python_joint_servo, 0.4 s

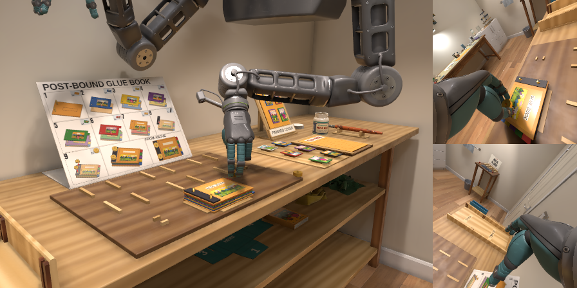R joints 33 23 -14 126 23 -114 26, 506 -215 432, 0 0 -100, 100 0 0, 96, tips 15 -12 123, 21 106 124, 4 106 125, -13 107 122. L joints -15 10 -47 113 -40 -100 93, 291 93 76, -1 -1 -100, -63 -78 2, 18, tips 15 -31 124, 23 -64 125, 6 -63 125, -10 -43 56. Torso joints 593. Base. Camera 883 596 333, -71 -67 -24, -69 73 0
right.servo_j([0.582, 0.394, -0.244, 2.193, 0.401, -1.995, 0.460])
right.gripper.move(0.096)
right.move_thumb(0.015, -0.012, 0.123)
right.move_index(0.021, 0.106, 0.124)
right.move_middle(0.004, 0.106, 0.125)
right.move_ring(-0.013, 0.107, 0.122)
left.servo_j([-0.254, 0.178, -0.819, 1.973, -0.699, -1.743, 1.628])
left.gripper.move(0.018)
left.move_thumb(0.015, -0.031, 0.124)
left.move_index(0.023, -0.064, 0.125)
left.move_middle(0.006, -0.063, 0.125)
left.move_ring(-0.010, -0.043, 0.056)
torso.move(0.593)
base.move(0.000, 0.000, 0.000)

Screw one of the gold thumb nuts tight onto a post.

right.servo_j([0.580, 0.394, -0.244, 2.193, 0.401, -1.994, 0.460])
left.servo_j([-0.068, 0.019, -0.665, 1.737, -0.660, -1.786, 1.683])
left.gripper.move(0.003)
left.move_thumb(0.016, -0.044, 0.120)
left.move_index(0.023, -0.058, 0.123)
left.move_middle(0.006, -0.057, 0.123)
left.move_ring(-0.010, -0.043, 0.055)
